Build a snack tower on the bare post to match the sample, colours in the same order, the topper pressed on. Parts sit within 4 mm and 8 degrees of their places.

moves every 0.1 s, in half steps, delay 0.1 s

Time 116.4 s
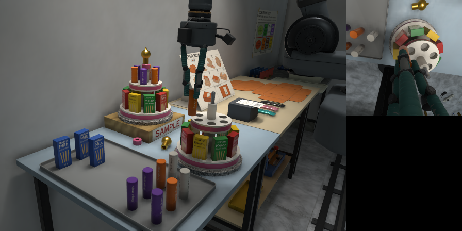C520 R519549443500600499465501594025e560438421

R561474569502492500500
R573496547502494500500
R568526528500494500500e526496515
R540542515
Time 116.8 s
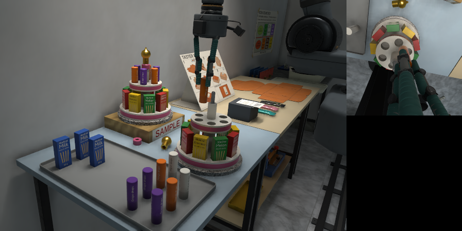C520 R531545459499600499460500591025e568437428

R511542504
R502526498
hold
hold
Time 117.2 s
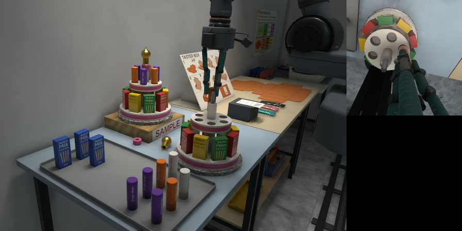C520 R536553461500600499458501591025e567438431

hold
hold
R498506500
R500510500
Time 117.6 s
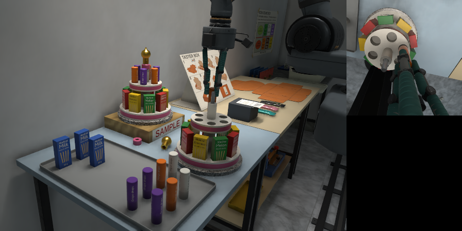C520 R537553460500600499458501591025e568438431

R500512500
R500510500
R500510500
R500510500
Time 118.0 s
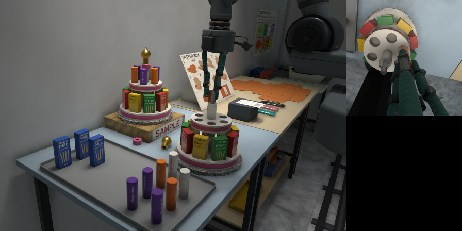C520 R536555460500600499458501591025e566439432

R500512500
R500512500
R500510500
R500510500
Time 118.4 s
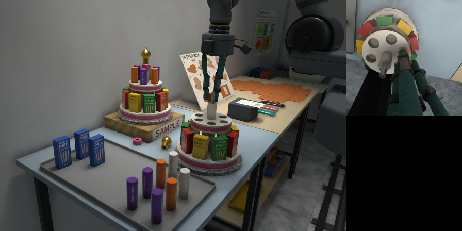C520 R536558460500600499458501591025e565440434

R500512500500500500510
R500508500500500500507
hold
hold
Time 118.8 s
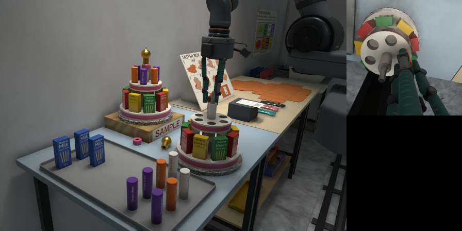C520 R536560460500600499458501591031e563441435

hold
hold
R500474500
R499446496500500500510
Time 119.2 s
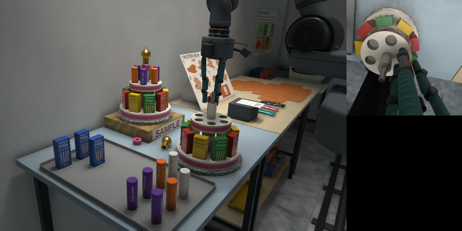C520 R536560460500600499458501591032e564441435

R489424482500502500500
R478420466500506500500
R458448440500510500500
R443488419498512498500
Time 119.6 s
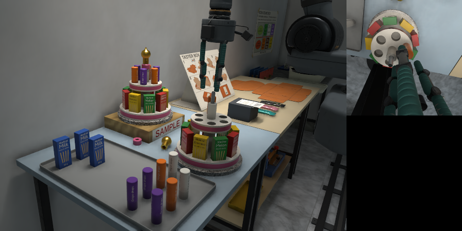C520 R534545457499600499460500592042e570436426

R438518410498512498500
R438534412500512500500
R442542413500512500500
R444542413500512500500
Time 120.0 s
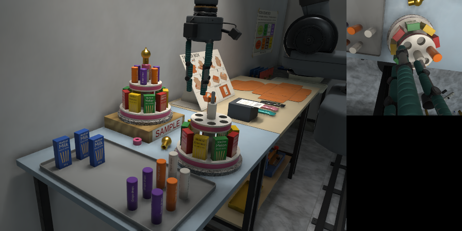C520 R521547439500600500469500595042e562437416

R442542413498512502500
R442542415498512502500
R442542415500512502500
R440542414500512502500
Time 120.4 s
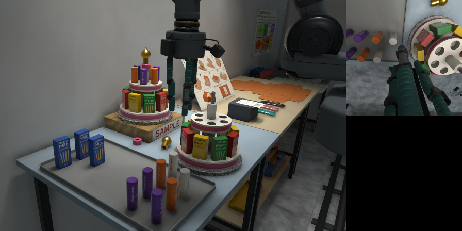C520 R509556420501600499478501597042e548441408

R442542415500512500500
R443544417500512502500
R448554426500510502500
R458564440500508502500
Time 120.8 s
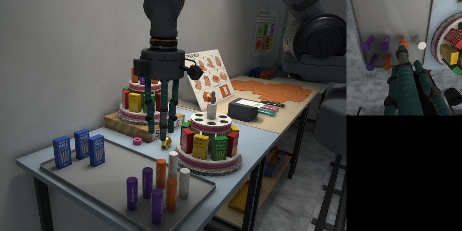C520 R496566402501600500487500599042e533448397

R474562465
R490550488
R498526500
hold
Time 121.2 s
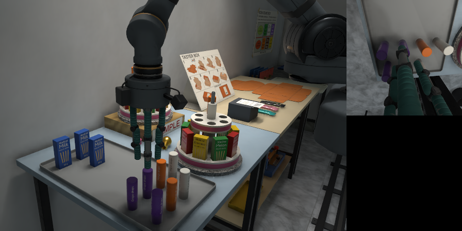C520 R490579393501600500491500600042e522457391

hold
hold
hold
hold
R500502502
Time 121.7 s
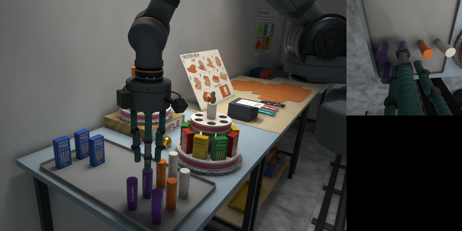C520 R489580393500600500491500600042e522457392

hold
R500500502
hold
hold
hold
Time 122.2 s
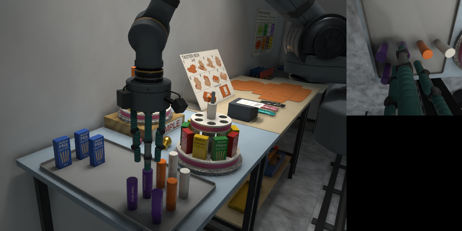C520 R489580394500600500491500600042e522457392

R500520500500502500500
R500540500
R500546502500500498500
R500540502
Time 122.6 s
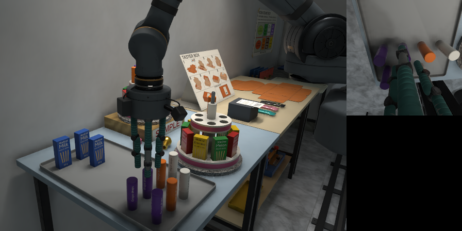C520 R490586394501600500491500600042e520460392

R500524500
R500506500
hold
R500500500500500500480
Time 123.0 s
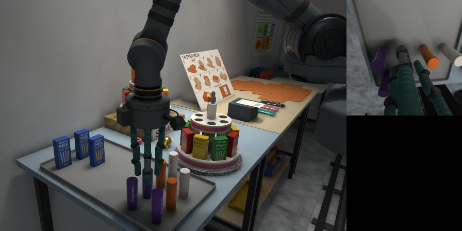C520 R490590394501600500491500600042e517464392

hold
R500500500
hold
hold
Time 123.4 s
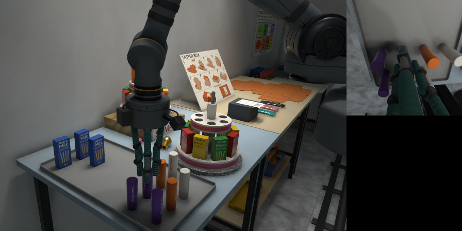C520 R489590394501600500491500600025e517464392

hold
hold
R500500500500500500496
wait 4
R500474500
R500446500
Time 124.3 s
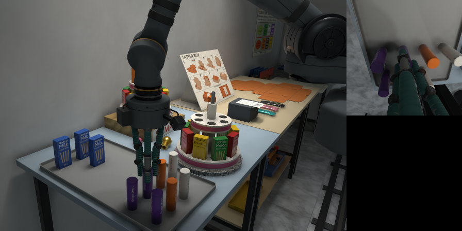C520 R490589394502600500491500600025e517464392

R502420500
R506402503
R516396511
R531402522500496498500
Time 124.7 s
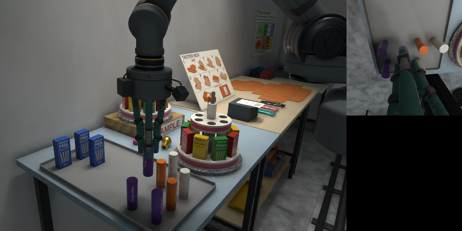C520 R490571395500600500491500600025e526453392

R550420537500492498500
R568442550498492498500
R581464559498490498500
R588482564500488498500
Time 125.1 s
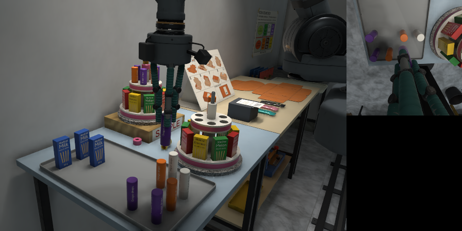C520 R502555403500600500486500599025e543442397

R590492566502488498500
R590494564501490496500
R590494566501490496500e563486525
R590496566500488498500
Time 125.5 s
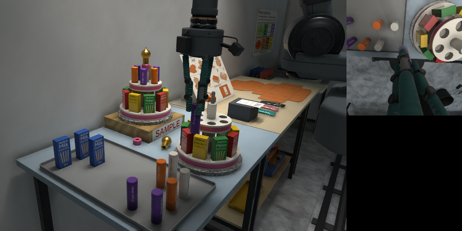C520 R522552417500600500478500597025e559436405

R588494568502488498500
R585492572502488498500
R577490580501488496500
R564488588501488496500
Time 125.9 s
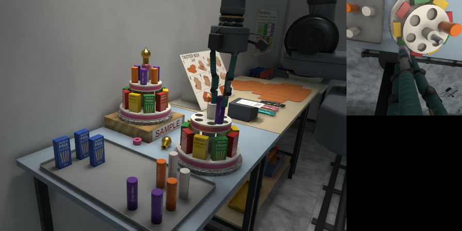C520 R541551432500600500469500595025e574434410

R532486597500488498500
R506490596502488498500
R495512566502492498500
R495532532
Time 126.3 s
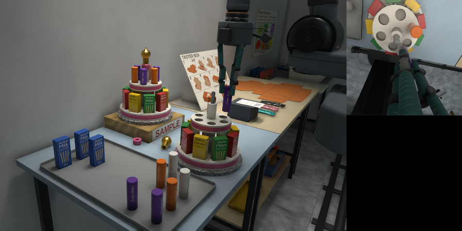C520 R547549451501600499461501592025e578435421

R496524510
hold
hold
hold
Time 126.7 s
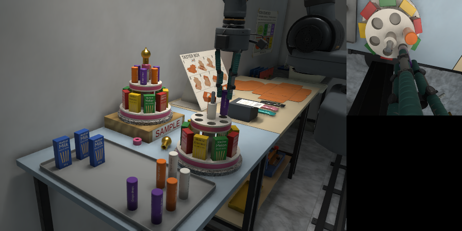C520 R546553454501600500460500592025e575436426

R500502500
R500506500
R500508500
R498510500
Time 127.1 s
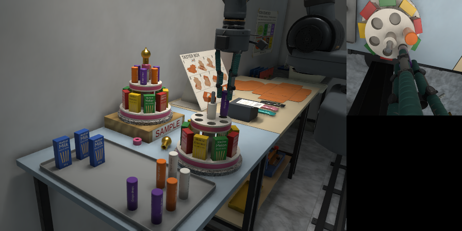C520 R546554454501600500460500592025e574436426

R498510502
R500512502
R500512500
R500510500
